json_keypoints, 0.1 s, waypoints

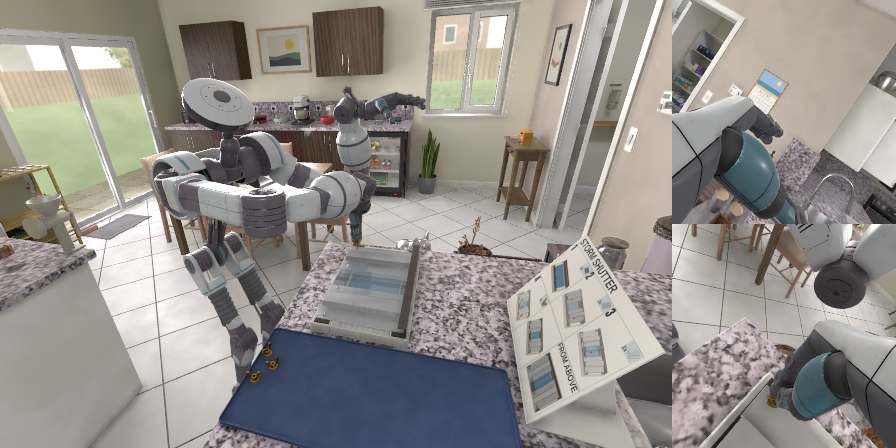R 526 220 90, 12 -19 -97, -52 83 -22, 0, tips 23 54 152, 33 60 154, 9 64 154. L 654 373 563, 90 -35 -24, -42 -85 -33, 119, tips 21 14 152, 30 -130 154, 6 -130 154. Base. Camera 1141 -798 731, -52 74 -44, 83 55 -5
{"right": {"points": [512.1, 243.0, 206.8, 531.4, 211.9, 92.1, 521.0, 228.5, 87.6], "thumb": [22.5, 53.7, 151.8], "index": [33.3, 59.8, 153.7], "middle": [8.6, 63.6, 153.8]}, "left": {"points": [545.5, 415.5, 592.1, 625.1, 314.4, 540.6, 683.0, 432.3, 586.0], "thumb": [21.4, 13.5, 151.9], "index": [29.9, -129.6, 153.6], "middle": [5.8, -130.1, 154.5]}, "base": [0.0, 0.0, 0.000]}

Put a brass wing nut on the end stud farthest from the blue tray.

{"right": {"points": [510.7, 247.6, 204.0, 531.8, 213.4, 90.5, 521.4, 230.0, 85.4], "thumb": [22.1, 57.0, 150.7], "index": [33.1, 58.8, 153.3], "middle": [9.0, 61.6, 152.5]}, "left": {"points": [545.4, 415.3, 593.1, 625.2, 314.3, 541.4, 682.9, 432.5, 586.7]}, "base": [0.3, 0.7, 0.000]}
